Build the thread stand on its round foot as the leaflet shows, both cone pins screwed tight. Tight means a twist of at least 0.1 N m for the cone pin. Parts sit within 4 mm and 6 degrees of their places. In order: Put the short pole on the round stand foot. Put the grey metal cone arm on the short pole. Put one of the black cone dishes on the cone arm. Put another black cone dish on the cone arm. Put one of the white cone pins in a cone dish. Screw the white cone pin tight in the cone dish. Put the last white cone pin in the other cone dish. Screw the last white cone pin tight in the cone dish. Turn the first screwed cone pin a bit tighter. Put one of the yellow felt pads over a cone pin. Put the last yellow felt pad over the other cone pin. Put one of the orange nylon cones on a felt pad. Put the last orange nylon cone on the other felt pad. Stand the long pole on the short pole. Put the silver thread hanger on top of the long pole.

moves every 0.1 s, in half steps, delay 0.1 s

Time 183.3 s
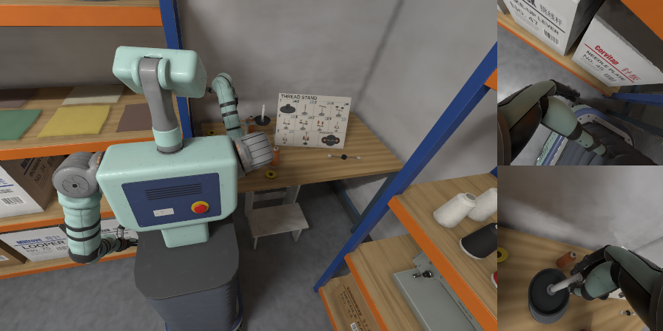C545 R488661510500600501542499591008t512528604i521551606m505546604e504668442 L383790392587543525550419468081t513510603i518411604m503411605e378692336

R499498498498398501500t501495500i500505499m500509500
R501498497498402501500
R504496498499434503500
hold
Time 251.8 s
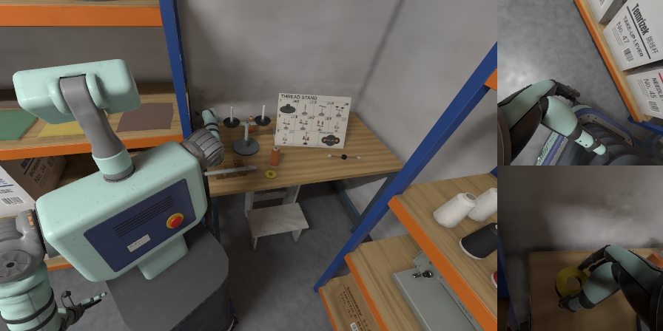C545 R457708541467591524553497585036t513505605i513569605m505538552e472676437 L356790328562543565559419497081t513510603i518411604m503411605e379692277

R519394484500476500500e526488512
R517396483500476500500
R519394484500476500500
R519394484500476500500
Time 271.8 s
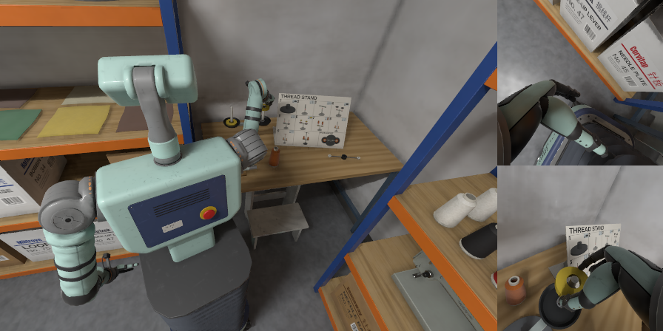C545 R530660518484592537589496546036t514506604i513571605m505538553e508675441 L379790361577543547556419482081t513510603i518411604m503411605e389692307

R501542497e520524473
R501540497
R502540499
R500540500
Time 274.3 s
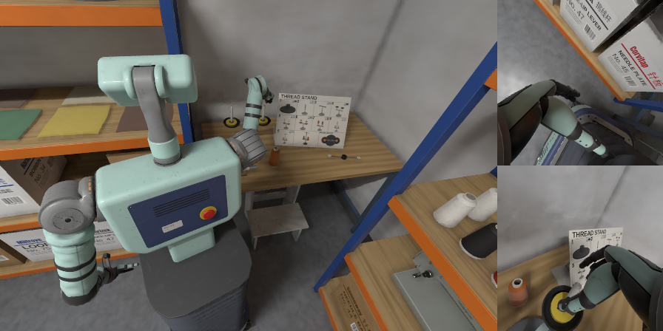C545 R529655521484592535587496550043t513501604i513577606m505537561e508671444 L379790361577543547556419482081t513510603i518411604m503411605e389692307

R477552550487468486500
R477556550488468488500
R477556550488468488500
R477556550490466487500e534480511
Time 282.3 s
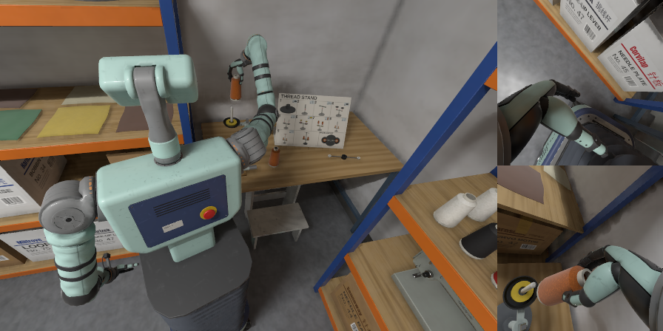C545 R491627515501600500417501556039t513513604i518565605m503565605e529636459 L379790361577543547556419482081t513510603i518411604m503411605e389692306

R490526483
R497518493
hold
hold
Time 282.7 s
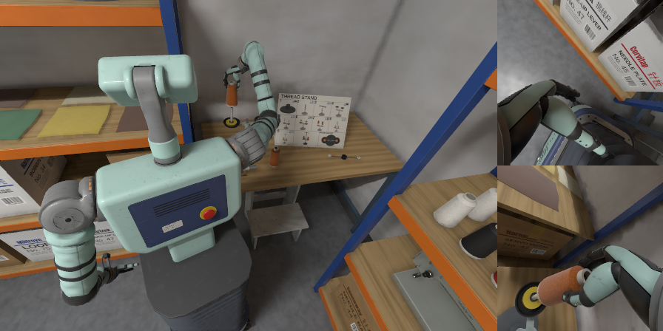C545 R488632510500600499413500550039t513513604i518565605m503565605e530641457 L379790362577543547556419482081t513510603i518411604m503411605e389692306

hold
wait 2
R498496496
hold
hold
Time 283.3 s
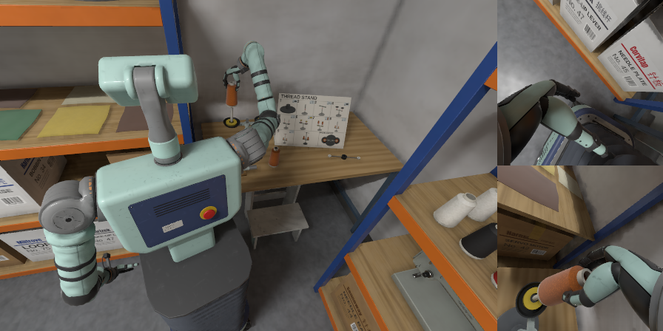C545 R488632510500600499413500550039t513513604i518565605m503565605e530641457 L379790361577543547556419482081t513510603i518411604m503411605e389692306

R499502498501500497500
R499508498505500496500
R499508498
R499506498
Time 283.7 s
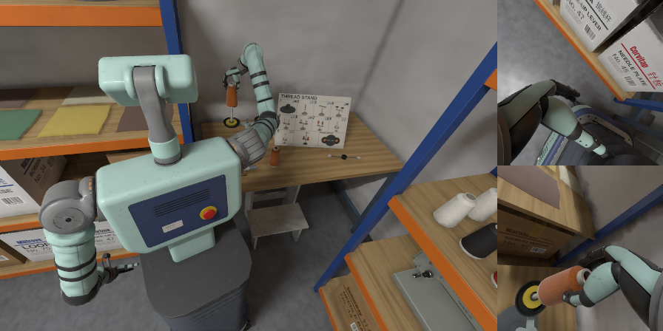C545 R488633510502600501414501550039t513513604i518565605m503565605e530642457 L379790361577543547556419482081t513510603i518411604m503411605e389692306

R501506497
R501508497
R501518497e489522496
R499530498e486532493
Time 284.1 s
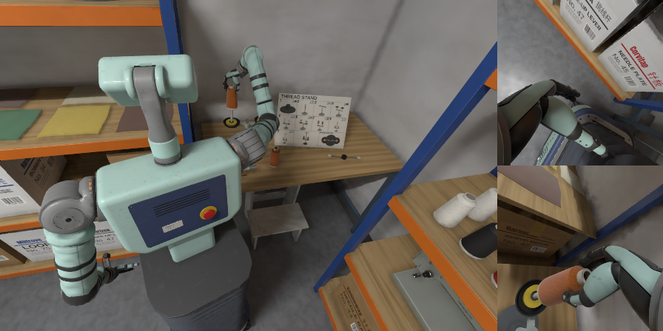C545 R488636510502600501414501550039t513513604i518565605m503565605e530644456 L379790361577543547556419482081t513510603i518411604m503411605e389692306

R499536498i498489498m502494498e489534490
R498538496e491532486
R500538496e491532486
R501538497e490532487
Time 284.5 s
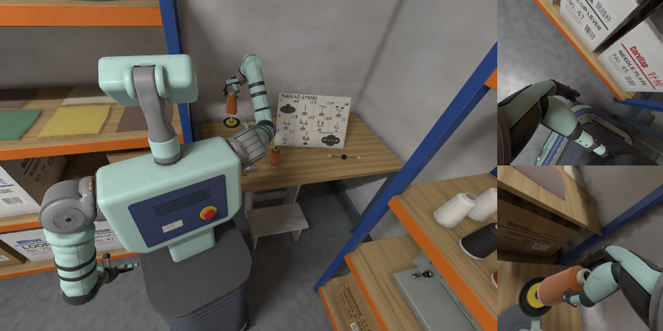C545 R488645511502600501414501550039t513513604i517565605m504566605e527651454 L379790361577543547556419482081t513510603i518411604m503411605e389692306

R501538497e488532488
R499536498
R499536498
R501534497
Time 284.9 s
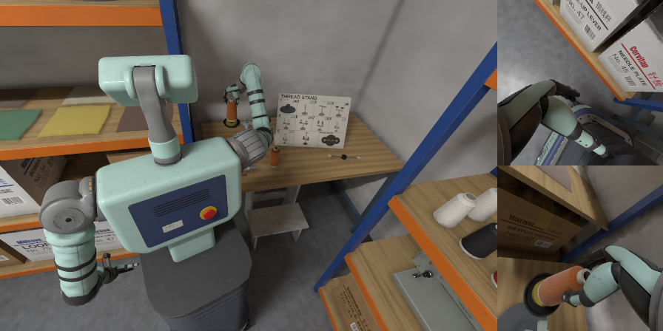C545 R488654511501600501413501550039t513513604i517565605m504566605e525658451 L379790361577543547556419482081t513510603i518411604m503411605e389692306

R500520496
hold
hold
hold
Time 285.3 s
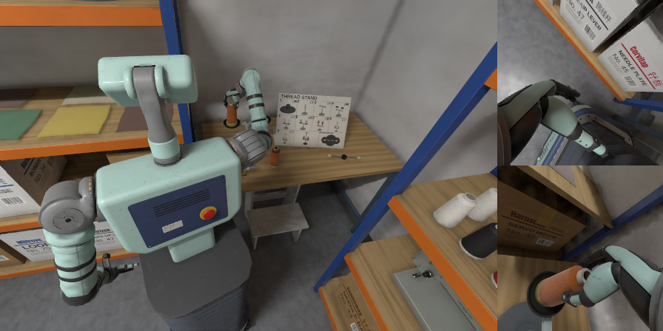C545 R488658510502600501414501550039t513513604i517565605m504566605e524662449 L379790361577543547556419482081t513510603i518411604m503411605e389692306

Rt501513498i500492499m500495499
Rt500504500i500497500m500498500
R501494497t500499500i500501500m500501500
Rt500499500i500501500m500501500
Rt500499500i500502500m500502500
R501490497t500498500i500502500m500502500
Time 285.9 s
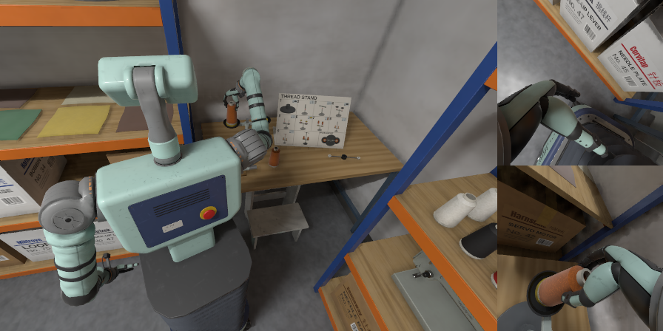C545 R488658510502600501413501550043t513511605i517567605m504567605e525662449 L379790361577543547556419482081t513510603i518411604m503411605e389692306

R501466497t500494500i500506500m500506500
R505444496t500490500i500510500m500509500e511464519
R526436486500508500500i500508500e532462512
R552438474500516500500i501504500e558466497
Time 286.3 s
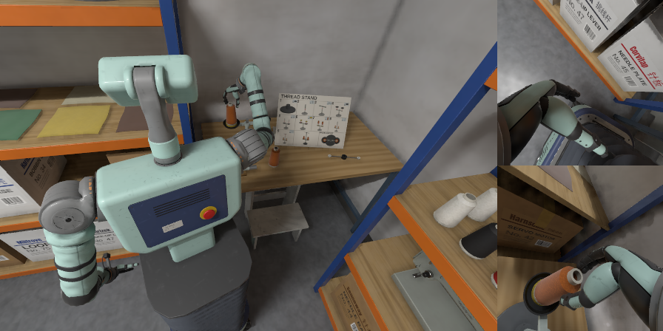C545 R488652510502600501413501550054t513506605i517573605m504573605e526657451 L379790361577543547556419482081t513510603i518411604m503411605e389692306

R574462461501526502500t499499500m499501500e577484475
R591486453499534503500e585502456
R599496452498536501500e583508446
R599500452498536501500e576508440
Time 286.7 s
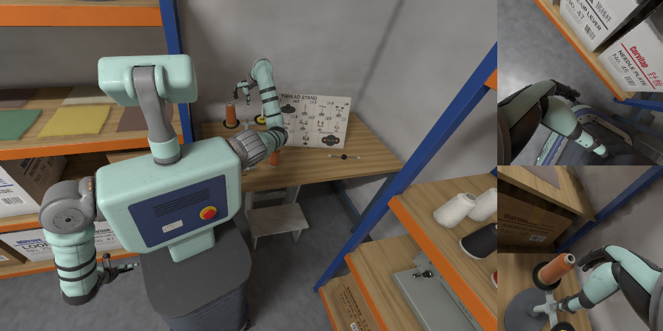C545 R503644503501600501425500566063t513501605i518577605m503577605e542654446 L379790361577543547556419482081t513510603i518411604m503411605e389692306

R593512454498536501500e564518435
R587530455499536498500e548534432
R577554462499536498500e523554430
R566572467498538501500e497570431
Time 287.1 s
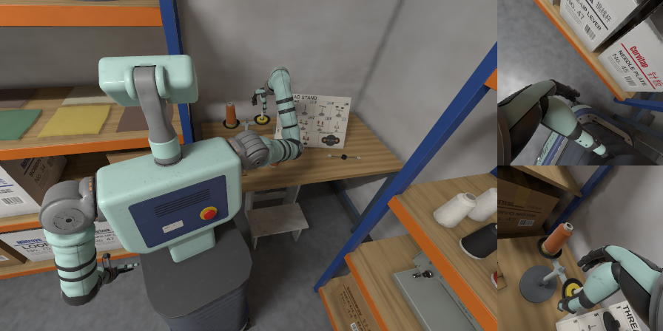C545 R524647492501600501445500584063t512502605i518577605m503577605e555659432 L379790361577543547556419482081t513510603i518411604m503411605e389692306

R559584470498538501500e474580435
R552592474499536498500e455582437
R548594475499538498500e441578439
R544592477499536498500e434568443
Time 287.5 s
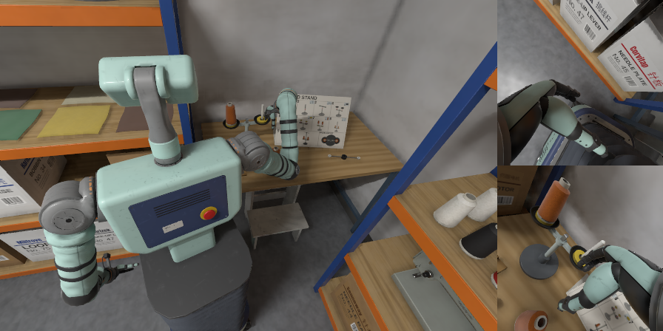C545 R537665486500600501470499595063t512502605i518577605m503577605e550676417 L379790361577543547556419482081t513510603i518411604m503411605e389692306

R538582478499532498500e441554450
R531566481499526498500e454538458
R525552486499520498500e467526467
R519538489499516498500
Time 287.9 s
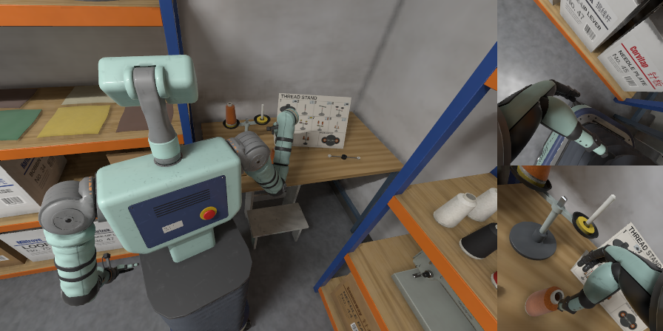C545 R545683482499600501494499600063t512502605i518577605m503577605e538688406 L379790361577543547556419482081t513510603i518411604m503411605e389692307

R512520492
hold
hold
hold
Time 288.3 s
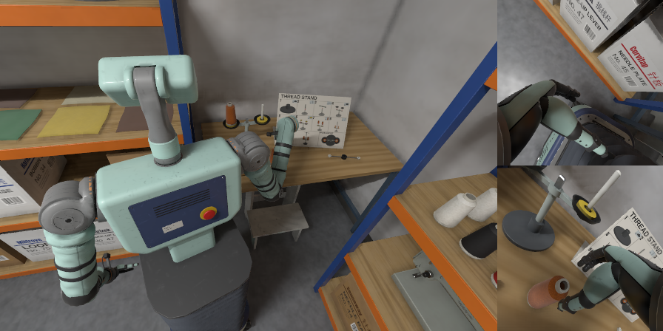C545 R548689480500600500501500600063t512502605i518577605m503577605e535690403 L379790361577543547556419482081t513510603i518411604m503411605e389692306

hold
hold
R500498500
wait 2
R497510499500502500500
R496524497
R496534497500502500500
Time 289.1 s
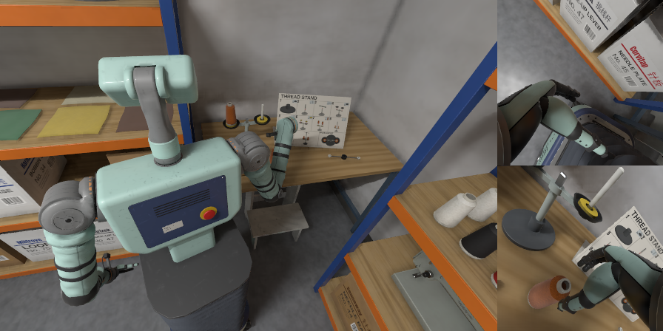C545 R547691481500600500502500600063t512502605i518577605m503577605e534691402 L379790361577543547556419482081t513510603i518411604m503411605e389692306

R499540498
R499542498
R499540498500500500500
R502528499
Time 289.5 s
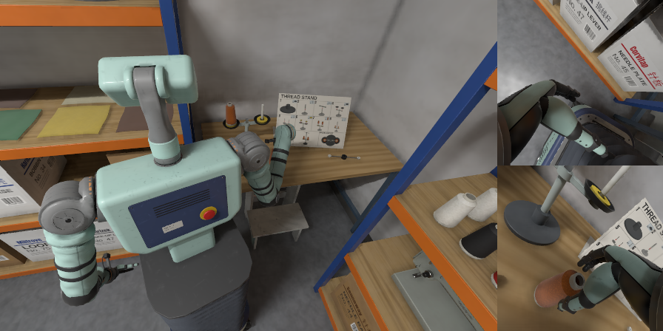C545 R547700481500600500502500600063t512502605i518577605m503577605e531693398 L379790361577543547556419482081t513510603i518411604m503411605e389692306

R502516499
hold
hold
hold
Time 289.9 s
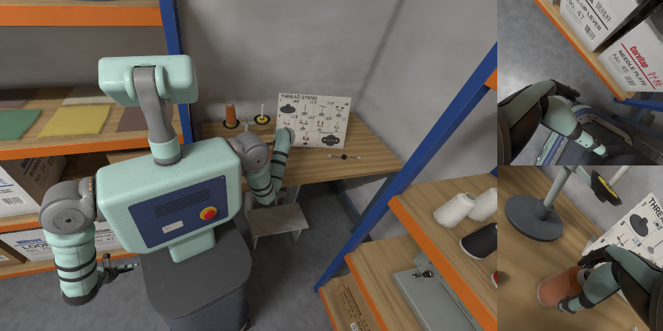C545 R547704481500600500502500600063t512502605i518577605m503577605e530693396 L379790361577543547556419482081t513510603i518411604m503411605e389692306

Rt500504500i500495500m500495500
hold
Rt500504500i500495500m500495500
Rt500504500i500495500m500495500
Ri500495500m500495500
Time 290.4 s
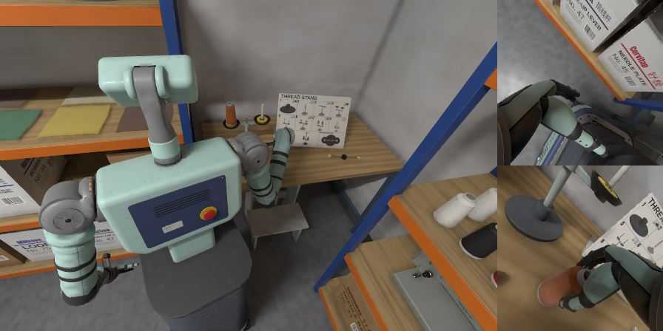C545 R547704481500600500502500600053t512506605i518572605m503572605e530693396 L379790361577543547556419482081t513510603i518411604m503411605e389692306

Rt500503500i500495500m500495500
Rt500504500i500495500m500495500
Ri500495500m500495500
Rt500504500i500501500m500495500
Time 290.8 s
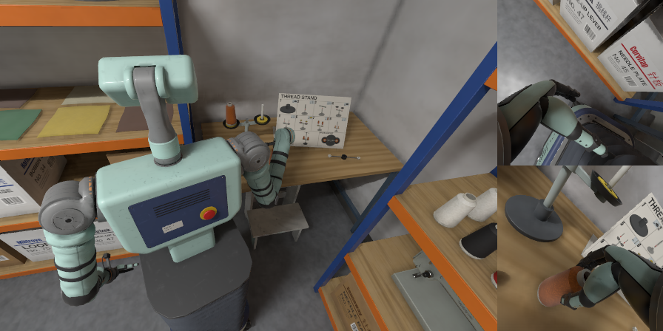C545 R547704481500600500502500600043t513510605i518566605m503565605e530693396 L379790361577543547556419482081t513510603i518411604m503411605e389692306

Rt500501500i500499500m500499500
Rt501507499i500495499m500499499
Rt501513499i499491499m500496499
Rt501516497i499489498m500494498
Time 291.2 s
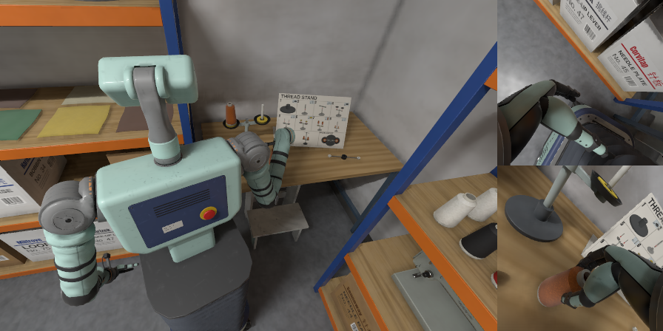C545 R547704481500600500502500600041t513511605i518565605m503565605e530693396 L379790361577543547556419482081t513510603i518411604m503411605e389692306

hold
Rt500517497i500488498m501492498
hold
hold
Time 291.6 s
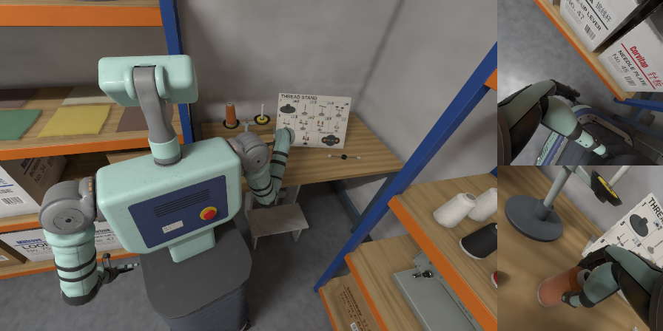C545 R547704481500600500502500600039t513512604i518564605m503564605e530693396 L379790361577543547556419482081t513510603i518411604m503411605e389692306

R499472498m500493499e500498513
R498444501500498500500e506492528
R498422505500494500500
R494404511500488500500
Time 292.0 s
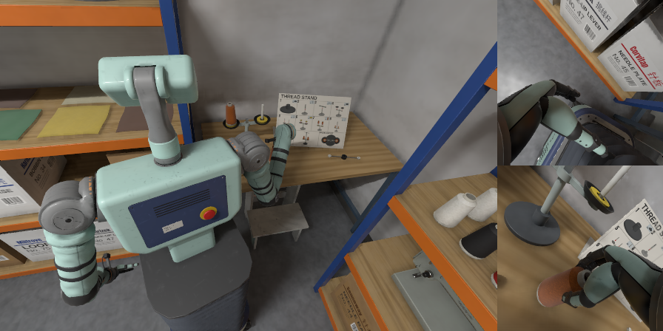C545 R547696481500600500501500600039t512512604i518563605m503564605e531693399 L379790361577543547556419482081t513510603i518411604m503411605e389692307

R492398515499482498500
R491396518499478498500
R491396518500476500500e567440559
R490396516500476500500e569430554
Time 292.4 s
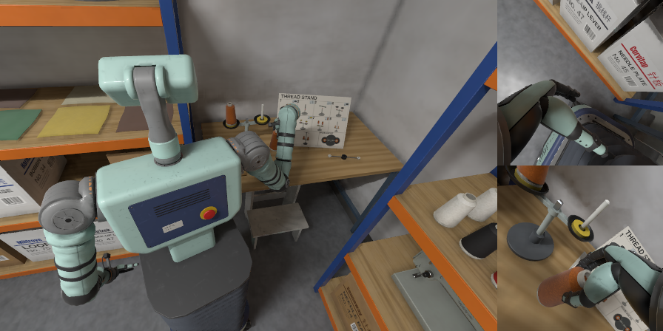C545 R545675485501600500487500599039t512512604i518563605m503564605e542684411 L379790361577543547556419482081t513510603i518411604m503411605e389692307

R490394516500478500500e571418549
R489394518500478500500e565410545
R489396518500476500500e553406544
R488396521500478500500e540406543
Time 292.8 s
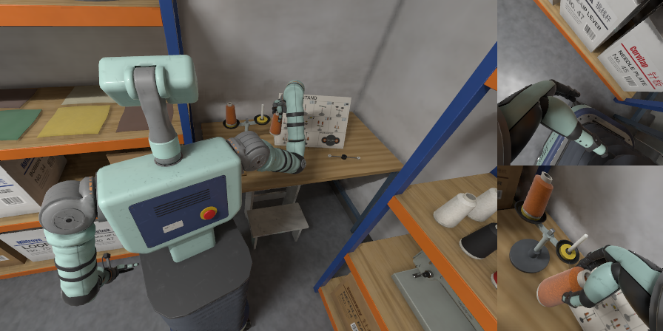C545 R543652489502600500470501595039t512512604i518563605m503564605e557667422 L379790361577543547556419482081t513510603i518411604m503411605e389692306

R485398525500478500500e526406545
R482402528500478500500e510410546
R476416542502478499500
R468436559502478499500
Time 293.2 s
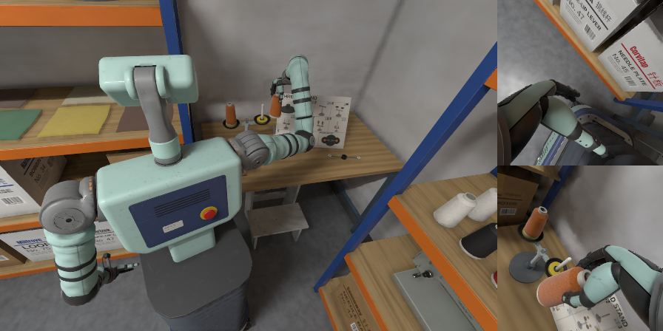C545 R540632496503600499454502589039t512512604i518563605m503564605e563646432 L379790361577543547556419482081t513510603i518411604m503411605e389692306

R459464572502478499500e447460567
R457488579503480501500e428484569
R460504571503482501500e429496557
R466512555504488498500e440502541
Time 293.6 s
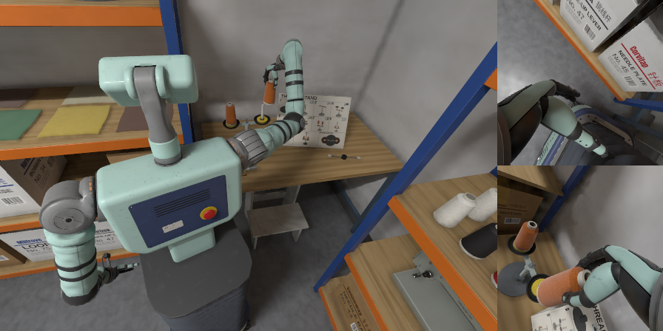C545 R532626512503600499440503580039t512512604i518563605m503564605e553635446 L379790362577543547556419482081t513510603i518411604m503411605e389692306

R480520529504494498500e461516520
R492524506
R496516497
hold
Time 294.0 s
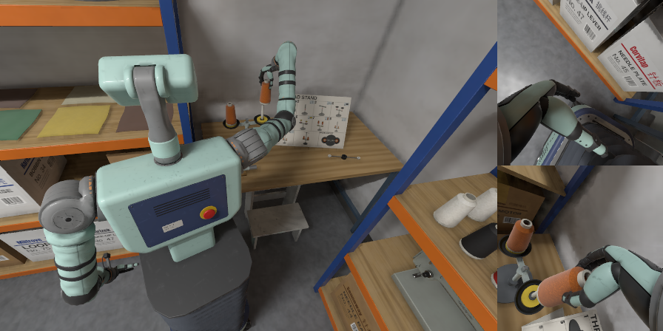C545 R529631518503600500437502577039t512512604i518563605m503564605e545637451 L379790361577543547556419482081t513510603i518411604m503411605e389692307

R497498499
hold
R496496497
R493496494503500496500
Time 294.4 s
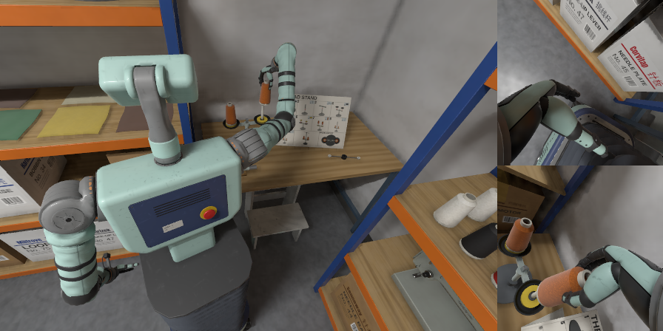C545 R529631519503600500437502577039t512512604i518563605m503564605e545638451 L379790361577543547556419482081t513510603i518411604m503411605e389692307

R485498492504500494500
R482500491504500494500
R483502492504500494500
R489502494
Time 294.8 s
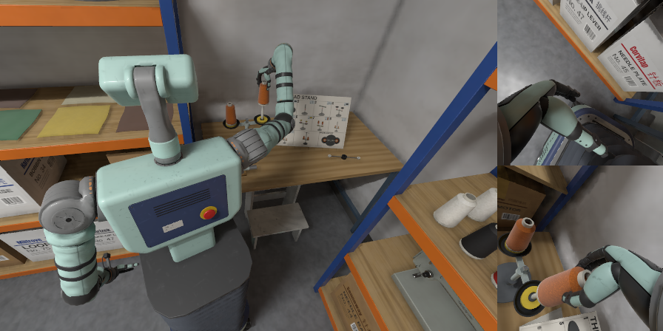C545 R526632518508600503437503578039t512512604i518563605m503564605e545639451 L379790361577543547556419482081t513510603i518411604m503411605e389692307

R496502497
R501504497
R501508497t502517497i499489498m501492498
R501518497
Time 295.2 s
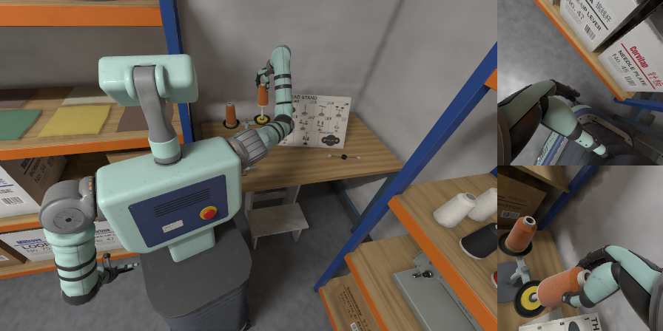C545 R525634518509600503437503578039t512512604i518563605m503564605e544641450 L379790361577543547556419482081t513510603i518411604m503411605e389692307

R501530497e489530496
R501534497
R501536497
R502536499
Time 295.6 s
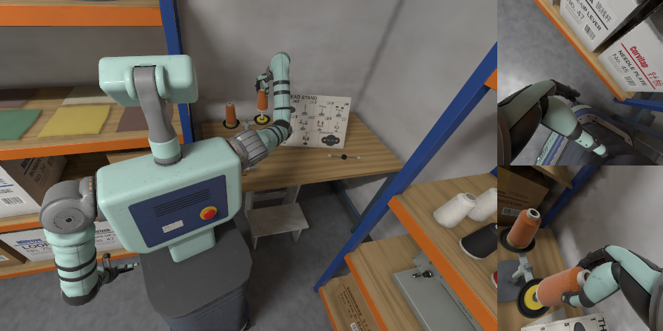C545 R526641518508600503437503577039t514512604i518563605m504563605e543647449 L379790362577543547556419482081t513510603i518411604m503411605e389692306

R502536499
R503536496
R503536496e487532491
R506538499499500503500e484530490
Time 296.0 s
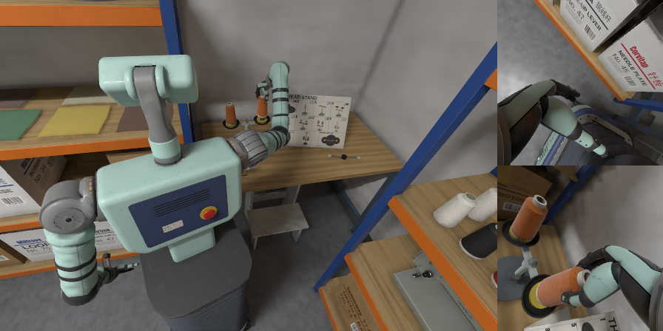C545 R526651518508600503437503577039t514512604i518563605m504563605e542653447 L379790361577543547556419482081t513510603i518411604m503411605e389692306

R507536501498500505500
R511524499498500505500
R512510501499500507500
R506500499498500505500t500517497
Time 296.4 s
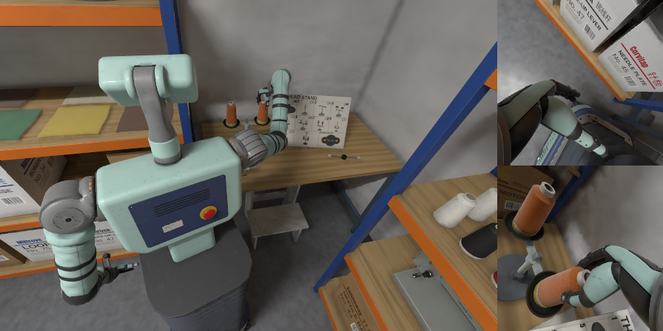C545 R528658518504600502437501577039t514512604i518563605m504563605e540658445 L379790361577543547556419482081t513510603i518411604m503411605e389692307

R501498497
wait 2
Rt500513498i499492499m500495498
R499496498t500504500i500497500m500498500
R499494498t500499500i500501500m500501500
Rt500499500i500501500m500501500
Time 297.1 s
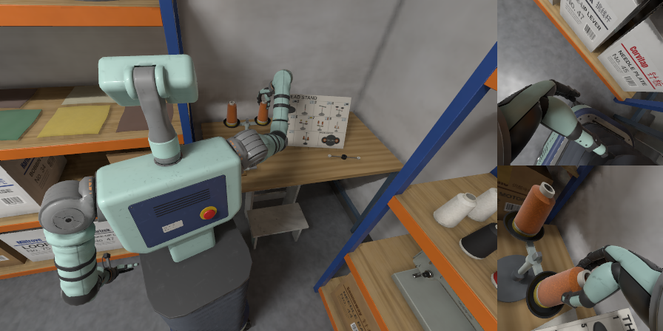C545 R529658519502600501437501577040t513511604i518564605m503563605e540658445 L379790361577543547556419482081t513510603i518411604m503411605e389692307

R501494497t500499500i500502500m500502500
R501488497t500498500i500502500m500503500
R500466496t500495500i500507500m500507500
R497448493t500504500i500499500m500499500
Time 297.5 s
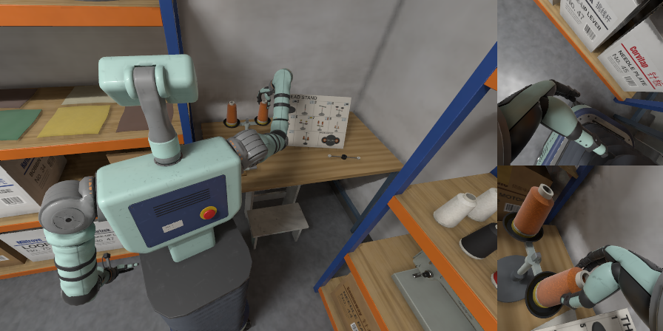C545 R529656519502600501437501577045t513508605i518566605m503567606e540657445 L379790361577543547556419482081t513510603i518411604m503411605e389692307

R481460474497504499500t500507500i500496500
R468488451495508498500t500513499i499490499m500493499e518514481
R460526437493510499500t499503500i500498500m500498500e517540466
R455556431490514498500i500501500e516554453
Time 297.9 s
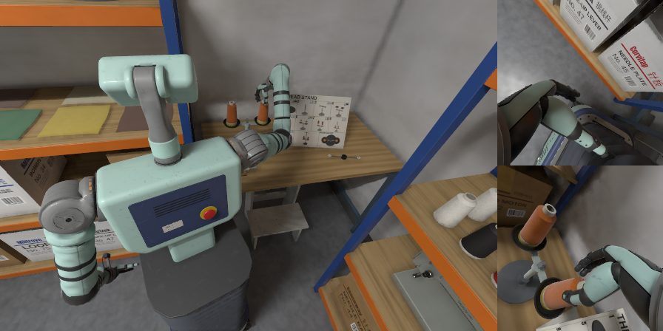C545 R524651512504600499440503580034t513516604i518562605m503564605e544655444 L379790361577543547556419482081t513510603i518411604m503411605e389692307

R452568430489514496500e511556448
R452570430489514496500t500499500e507552448
R452572430488514499500e504548447
R454570429488514499500e502546448
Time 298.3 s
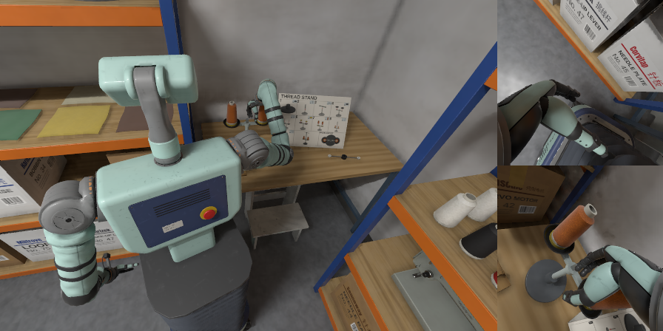C545 R514667497507599492450511586037t512514605i518564605m503564606e546667433 L379790361577543547556419482081t513510603i518411604m503411605e389692306

R454570429489516496500e499542450
R455570431489516496500e493540452
R455570431489514496500e489540452
R455570431490514498500e486538451
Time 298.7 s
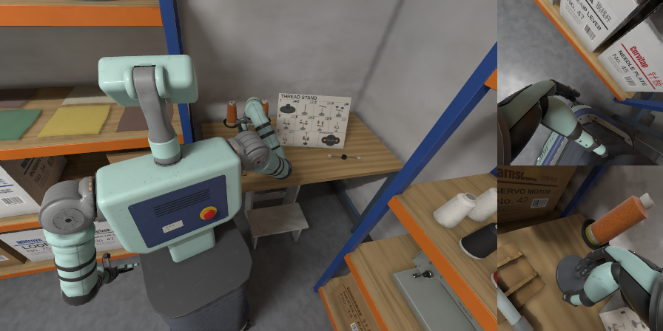C545 R503683481508598483460518590037t512514604i518564605m503564606e545677422 L379790361577543547556419482081t513510603i518411604m503411605e389692307

R455568431490514498500e481536449
R455566433489514496500e475534450
R461558441490512498500
R466548452493510499500
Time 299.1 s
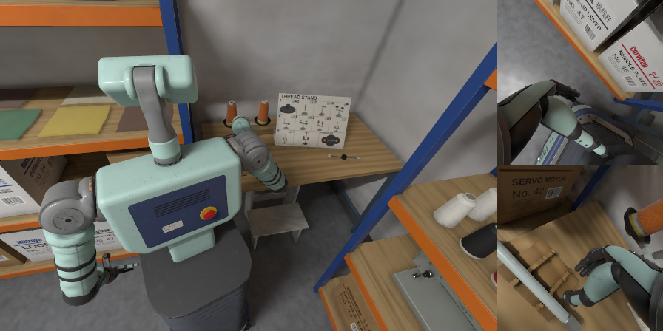C545 R493698467508597475471526592037t512514604i518564605m503564606e541685411 L379790361577543547556419482081t513510603i518411604m503411605e389692306

R472542458493510499500
R476536463493508499500
R487520477
hold
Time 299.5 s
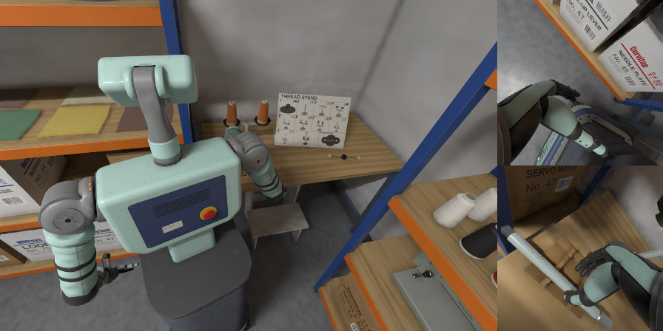C545 R487708458507595470477531592037t512514604i518564605m503564606e537689403 L379790361577543547556419482081t513510603i518411604m503411605e389692307

R500498500500500500500
hold
hold
R502508499
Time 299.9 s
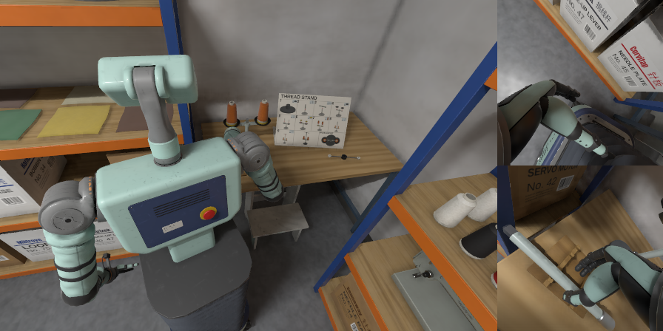C545 R487708458507595470478531592037t512514604i518564605m503564606e537690402 L379790361577543547556419482081t513510603i518411604m503411605e389692307

R504520500
R504526500
R502526499
R501524497
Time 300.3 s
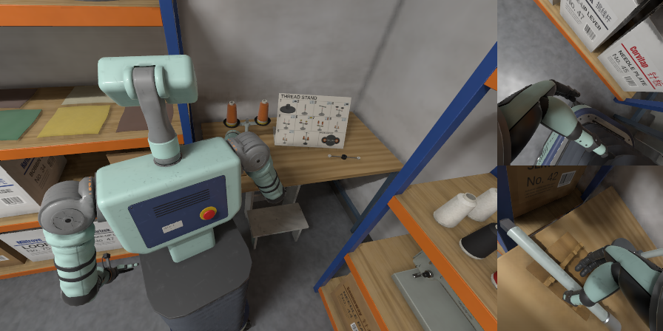C545 R487713458507595470478531592037t512514604i518564605m503564606e538690400 L379790361577543547556419482081t513510603i518411604m503411605e389692307

R502524499
R500520500
R499512498
R501504497
